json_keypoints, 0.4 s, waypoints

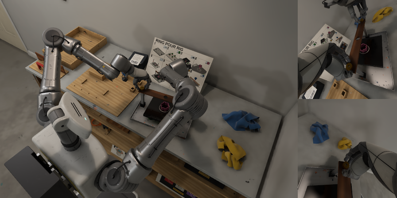R 666 -193 1041, 0 0 -100, -15 -99 0, 30, tips 15 28 134, 25 74 135, 7 74 135, -11 43 70. L 585 96 1042, 0 0 -100, -81 58 0, 29, tips 15 -28 134, 25 -73 135, 7 -74 135, -10 -43 69. Base. Camera -76 -501 2002, 49 41 -77, 63 -77 0
{"right": {"points": [666.3, -192.8, 1161.4, 669.8, -168.5, 1041.4, 662.3, -217.4, 1041.4], "thumb": [14.9, 27.9, 133.6], "index": [25.5, 73.6, 135.5], "middle": [6.5, 73.7, 135.4], "ring": [-10.6, 43.4, 70.1]}, "left": {"points": [584.7, 96.8, 1162.4, 564.7, 110.7, 1042.4, 604.8, 81.9, 1042.5], "thumb": [14.9, -27.9, 133.6], "index": [25.2, -73.3, 135.1], "middle": [6.9, -73.5, 135.1], "ring": [-10.3, -43.5, 68.6]}, "base": [0.0, 0.0, 0.000]}

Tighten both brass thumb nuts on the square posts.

{"right": {"points": [664.8, -194.0, 1162.4, 649.7, -174.2, 1042.4, 680.1, -214.0, 1042.4], "thumb": [14.9, 27.0, 134.6], "index": [25.5, 74.0, 134.7], "middle": [6.5, 73.4, 134.8], "ring": [-10.6, 43.3, 70.8]}, "left": {"points": [583.1, 96.1, 1162.6, 557.9, 91.0, 1042.7, 607.2, 100.1, 1042.5], "thumb": [15.1, -27.1, 134.5], "index": [25.2, -72.7, 135.1], "middle": [6.9, -73.3, 135.1], "ring": [-10.3, -43.4, 71.1]}, "base": [0.0, -0.1, 0.000]}
